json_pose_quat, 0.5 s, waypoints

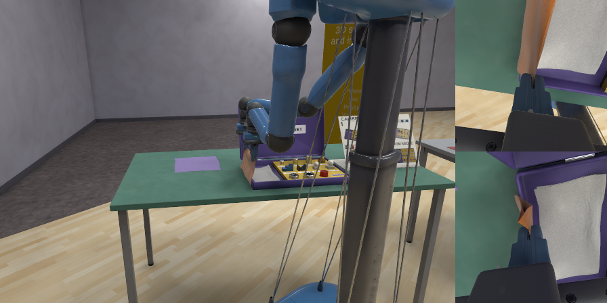R 585 -45 136, 0 0 -100, -50 -87 0, 2. L 417 51 137, 0 0 -100, -51 -86 -1, 2. Base. Camera -631 1009 594, 76 -58 -29, -61 -79 -1
{"right": {"position": [0.585, -0.045, 0.136], "rotation": [0.002, 0.966, -0.260, -0.001], "gripper": 0.002}, "left": {"position": [0.417, 0.051, 0.137], "rotation": [0.003, -0.965, 0.262, -0.001], "gripper": 0.002}, "base": [0.000, 0.000, 0.000]}

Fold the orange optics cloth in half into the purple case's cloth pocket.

{"right": {"position": [0.586, -0.044, 0.135], "rotation": [0.003, 0.966, -0.259, -0.002], "gripper": 0.001}, "left": {"position": [0.419, 0.053, 0.136], "rotation": [0.002, -0.965, 0.262, 0.000]}, "base": [-0.012, -0.021, 0.000]}
